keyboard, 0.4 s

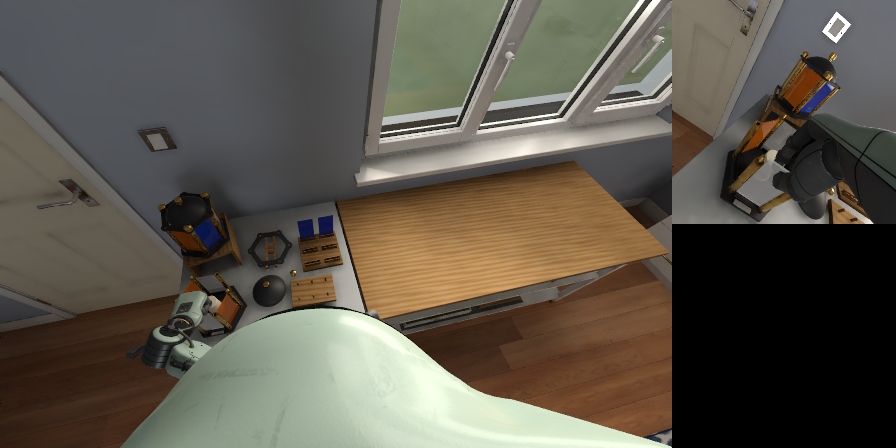R -430 871 256, -3 100 6, -19 -7 98, 0, tips 20 45 148, 30 63 150, 9 64 150, -13 51 68. Base. Camera 1787, 0 82 57, 100 0 0

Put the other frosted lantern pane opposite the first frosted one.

> f10 w1 thumb 1 0 0 ring 0 1 -1
